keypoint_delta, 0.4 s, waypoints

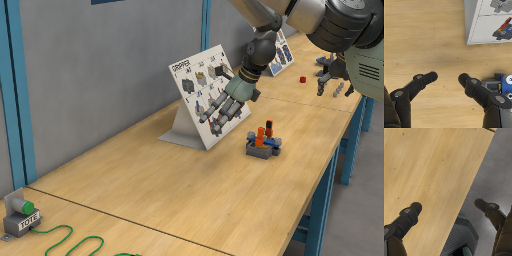R 536 474 1574, -1 92 38, 100 0 2, 82, tips 0 -51 145, 23 101 131, 0 49 147, -23 103 129. L 116 464 1238, -34 92 21, 56 2 83, 32, tips 0 25 145, 23 -103 129, 0 -24 146, -23 -101 130. Base. Camera 619, 1 37 93, 100 -4 0

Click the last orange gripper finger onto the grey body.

R501501501495499500504499500t500500500i500502498m500500500r500500500 L481498487506501506499501500t500501500i500500500m500500500r500498498 B500500500
